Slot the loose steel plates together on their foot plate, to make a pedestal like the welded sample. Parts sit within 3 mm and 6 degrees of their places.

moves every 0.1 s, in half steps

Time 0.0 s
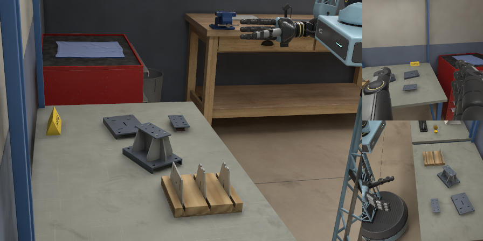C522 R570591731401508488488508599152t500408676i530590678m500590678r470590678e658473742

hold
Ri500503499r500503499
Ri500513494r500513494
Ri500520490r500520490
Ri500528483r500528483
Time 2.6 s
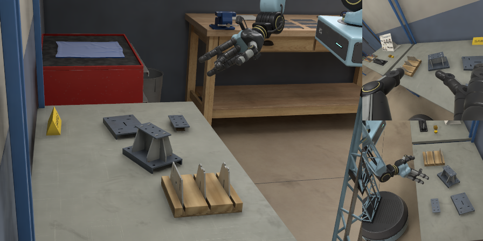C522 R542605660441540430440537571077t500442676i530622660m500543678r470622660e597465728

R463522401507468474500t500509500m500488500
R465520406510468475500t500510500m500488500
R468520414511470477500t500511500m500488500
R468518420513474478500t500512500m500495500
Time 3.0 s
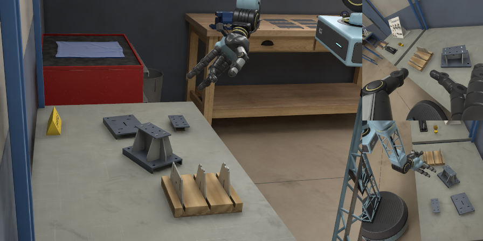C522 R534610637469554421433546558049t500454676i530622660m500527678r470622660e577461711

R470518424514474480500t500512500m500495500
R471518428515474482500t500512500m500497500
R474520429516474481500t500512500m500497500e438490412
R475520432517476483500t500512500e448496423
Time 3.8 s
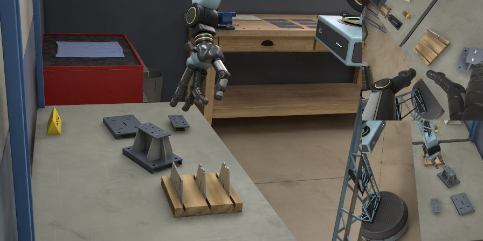C522 R523619607512575436426550545025t500472676i530621660m500520678r470621660e552460675

R473522438527474492500t500514496i500500499m500481493r500500499e459502389
R474522441530472493500t500501500i500504497m500502500r500504497e464504385
R474522441530472495500t500500501i500503497r500503497e470506383
R472524440532472499500t500496502i500503497m500513504r500503497e475508381
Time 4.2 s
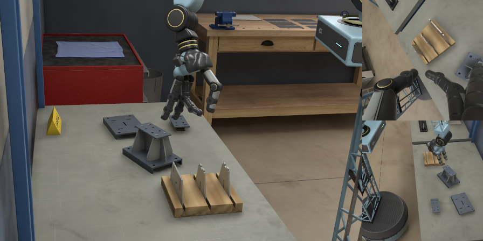C522 R518624595527585456420546539019t500477675i530620661m500519677r470620661e544461652

R472526440534472505500i500505496r500505496e481510379
R470526441535470508500i500505496m500502501r500505496e487512377
R469528439535468513500e492514375
R470530436535466519500i500504496r500504496e500516374
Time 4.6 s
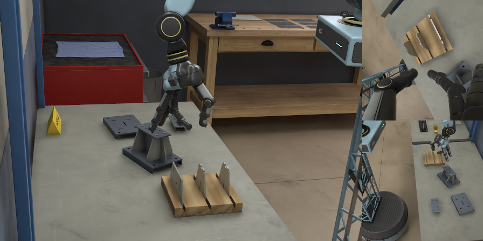C522 R511630582528595484410532530024t500476676i530623658m500523678r470623658e540464628

R470532436533464526500i500502498r500502498e509514375
R472532436531460533500e518514374
R475532439525460538500e525510382
R479532442515462539500e532506390
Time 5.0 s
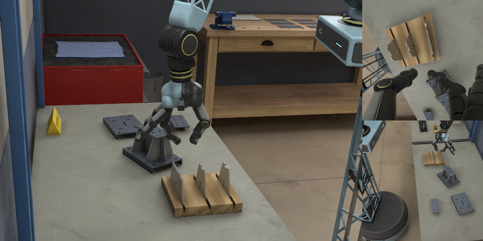C522 R505637568506600507400506507024t500476676i530625657m500522678r470625657e543468603

R485528448508464538500e539502396
R492524456502468533500e542500406
R499520462498472530500e548500405
R500516472496478525500
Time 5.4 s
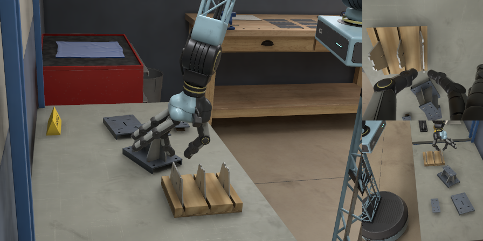C522 R503642558482598506403483485024t500476676i530625657m500522678r470625657e550469585

R501512480496482518500
R503508490498488511500
R501504497500494506500
hold
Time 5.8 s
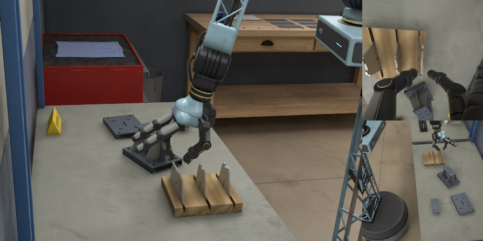C522 R503643556475597503405476478024t500476676i530625657m500522678r470625657e558469571

R501500502
hold
hold
R498508494498498501500t500501500m500499500
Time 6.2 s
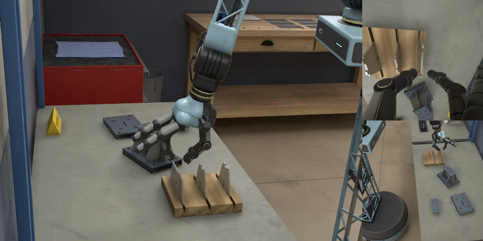C522 R503643556475597503405476478024t500476676i530625657m500522678r470625657e559470570

R497520486t500504500m500495500
R496536484t500505500
R496546489m500495500
R498544494t500505500m500495500
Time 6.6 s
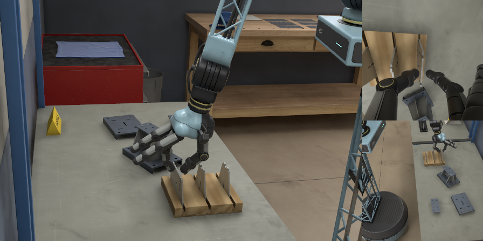C522 R502652553475597503406476478014t500480676i530625657m500517678r470625657e557476566

R499532498t500505500m500495500
R500516500m500495500
Rt500505500m500495500
Rt500505500m500495500
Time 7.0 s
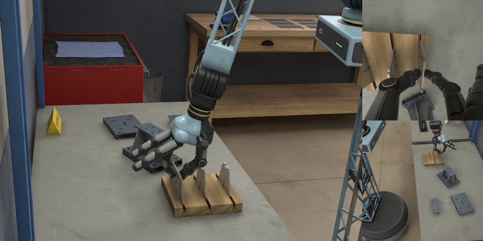C522 R502655553475597503406476478003t500485676i530625657m500512678r470625657e557480563

Rm500494500
Rt500501500m500498499
Rt500510495i500496503m500482491r500496503
Rt500521489i500493506m500467480r500493506
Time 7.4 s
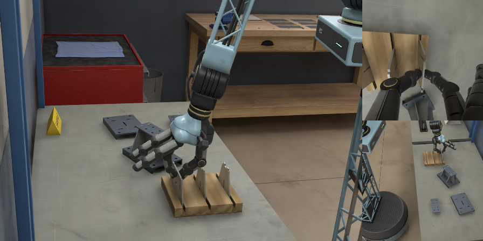C522 R502655553475597503406476478000t500487676i530623659m500509678r470623659e557480563

Rt500529483i500493506m500457471r500493506
Ri500492506m500459472r500492506
Rt500528484i500492506m500458472r500492506
Ri500492506r500492506
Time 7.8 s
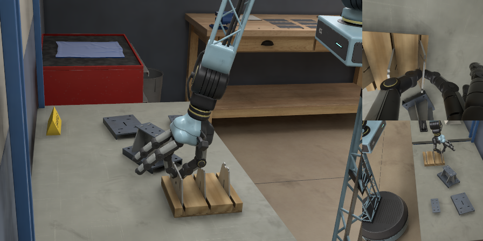C522 R502655552475597503406476478000t500488675i530614665m500508677r470614665e557480563

Ri500492505r500492505
Ri500492505r500492505
Ri500492505r500492505
Ri500492505r500492505
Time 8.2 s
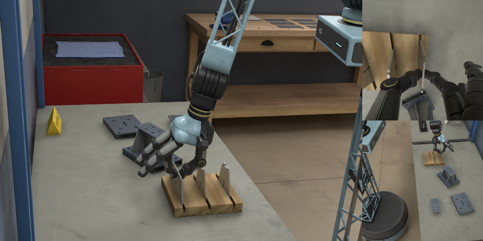C522 R502655552475597503406476478000t500488675i530604672m500508677r470604672e557480563

Ri500493504r500493504
hold
R501496502
hold
Ri500498501r500498501
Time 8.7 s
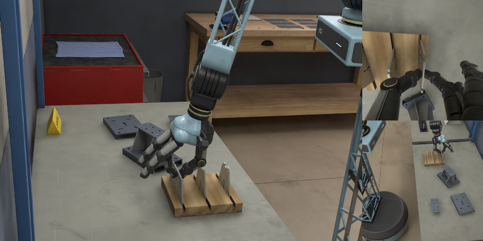C522 R502655553475597503406476478000t500488675i530598676m500508677r470598676e557480563

R500496500
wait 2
R502482499
R502462499
R500434500
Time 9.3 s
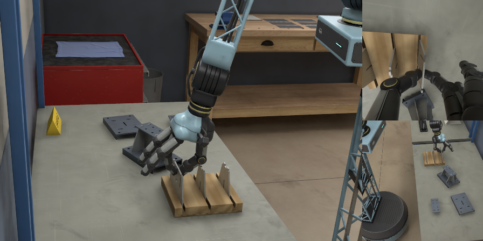C522 R502651552474597503406476478000t500488675i530597676m500508677r470597676e558477565

R500412504
R496400512e506418579
R492400524e505422588
R483418551500498500500e503434584
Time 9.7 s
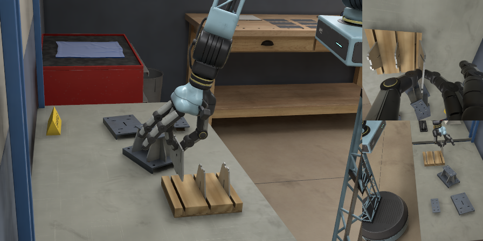C522 R501632555474596503406475478000t500488675i530597676m500508677r470597676e560461578

R475438577499496503500e499450579
R471466596499496503500
R468486604497496503500
R467498608498496505500
